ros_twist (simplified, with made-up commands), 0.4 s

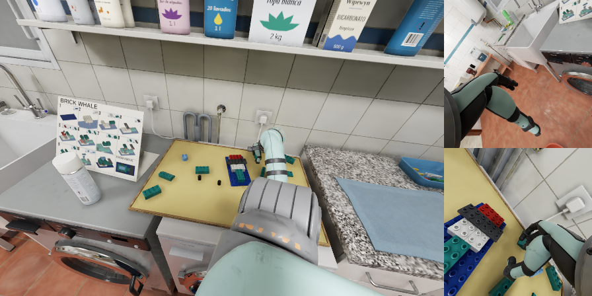R 133 -695 921, -2 4 -100, 45 -89 -4, 26, tips 13 13 90, 13 65 92, 5 36 62. L 540 148 1095, 0 0 -100, -100 0 0, 81, tips 13 10 103, 18 -89 104, 3 -90 105. Base. Head -66 36. Camera 69 -81 1432, 28 -74 -61, -91 -41 7

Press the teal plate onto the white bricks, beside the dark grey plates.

right_twist: {linear: {x: -0.237, y: -0.060, z: -0.030}, angular: {x: -0.07, y: -0.04, z: -0.24}}
right_gripper: {position: 0.026}
right_thumb: {thumb_x: 0.000, thumb_y: 0.000, thumb_z: 0.000}
right_index: {index_x: 0.000, index_y: 0.000, index_z: 0.000}
right_middle: {middle_x: 0.000, middle_y: 0.000, middle_z: 0.000}
left_twist: {linear: {x: 0.001, y: 0.000, z: 0.000}, angular: {x: 0.00, y: 0.00, z: 0.00}}
left_gripper: {position: 0.081}
left_thumb: {thumb_x: 0.000, thumb_y: 0.000, thumb_z: 0.000}
left_index: {index_x: 0.000, index_y: 0.000, index_z: 0.000}
left_middle: {middle_x: 0.000, middle_y: 0.000, middle_z: 0.000}
cmd_vel: {linear: {x: 0.000, y: 0.000}, angular: {z: 0.000}}
head: {pan: 0.00, tilt: 0.00}
